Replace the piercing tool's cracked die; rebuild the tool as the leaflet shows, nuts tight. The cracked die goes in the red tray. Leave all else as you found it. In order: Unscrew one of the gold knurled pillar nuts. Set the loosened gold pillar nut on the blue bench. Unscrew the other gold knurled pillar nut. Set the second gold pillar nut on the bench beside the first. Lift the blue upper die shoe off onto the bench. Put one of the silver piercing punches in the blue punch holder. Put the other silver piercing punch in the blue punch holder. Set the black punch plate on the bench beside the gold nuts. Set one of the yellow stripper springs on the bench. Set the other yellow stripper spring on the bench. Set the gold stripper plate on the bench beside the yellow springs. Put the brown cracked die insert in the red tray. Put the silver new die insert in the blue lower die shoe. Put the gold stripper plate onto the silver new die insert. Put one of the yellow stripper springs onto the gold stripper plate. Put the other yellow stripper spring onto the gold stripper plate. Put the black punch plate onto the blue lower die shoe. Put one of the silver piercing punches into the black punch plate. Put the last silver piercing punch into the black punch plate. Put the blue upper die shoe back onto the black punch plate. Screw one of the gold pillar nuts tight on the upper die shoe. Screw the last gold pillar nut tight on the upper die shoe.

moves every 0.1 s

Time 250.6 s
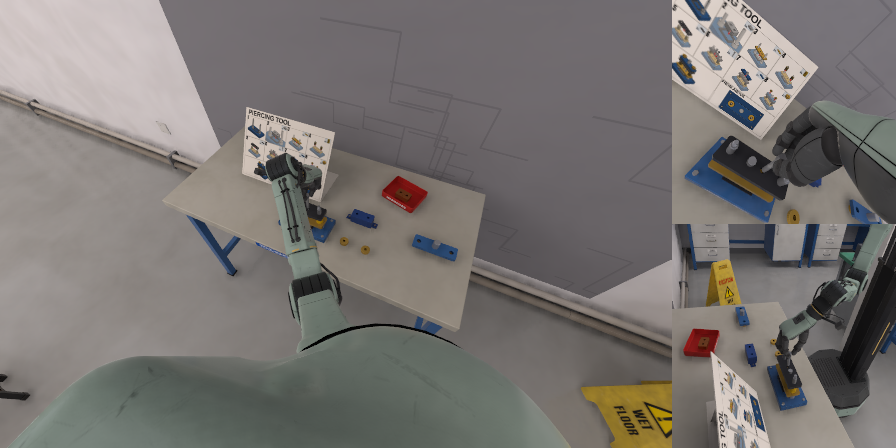C554 R473681414500600500543500590005t519544648i531567650m508570650r487552567e487644305

R500501500501500500500
R500503500502500500500
R500504499
R500504499
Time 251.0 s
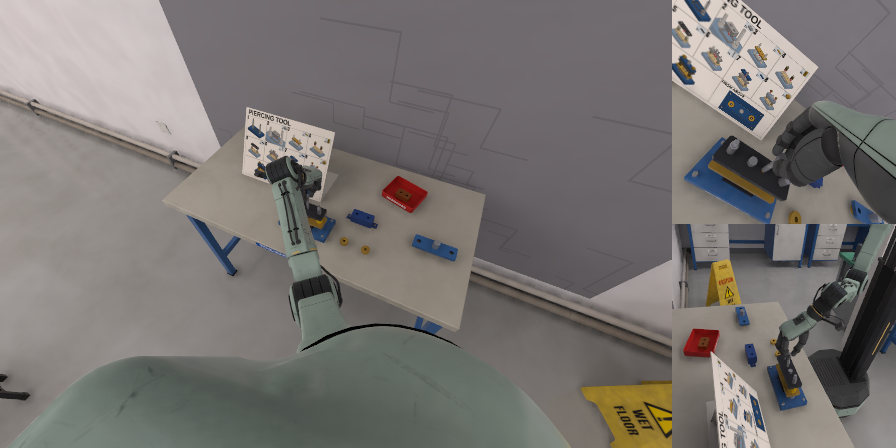C554 R473682414500600502544498590005t519544648i531567650m508570650r487552567e487645304

R500504500
R501504500
hold
hold
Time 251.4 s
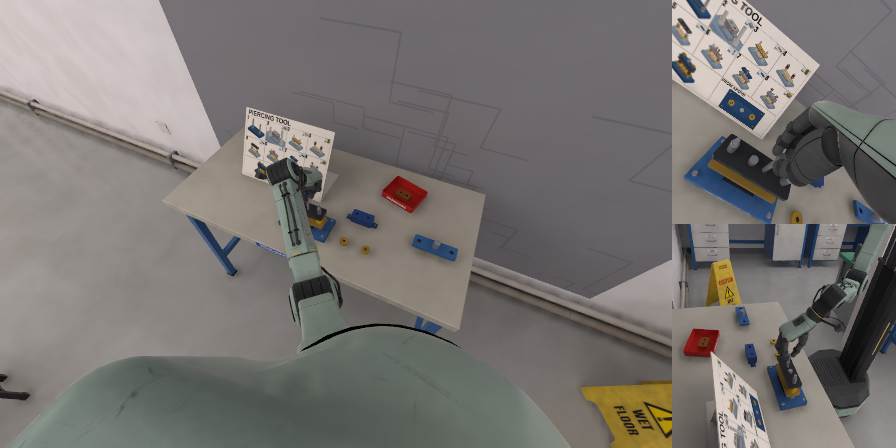C554 R473684414500600502544498590005t519544648i531567650m508570650r487552567e487645303

hold
R500504500
R500509500
R500514500
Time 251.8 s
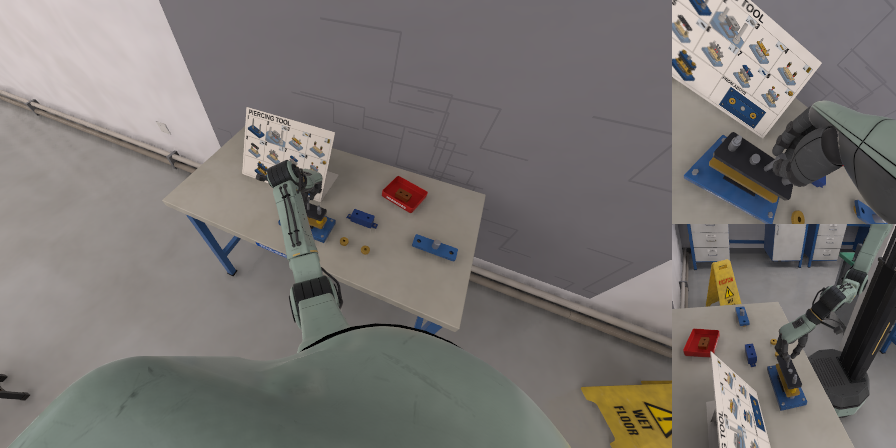C554 R473686415500600502543498590005t519544648i531567650m508570650r487552567e487645303

R500516500
R500517499
R500515500501500501500
R500512500
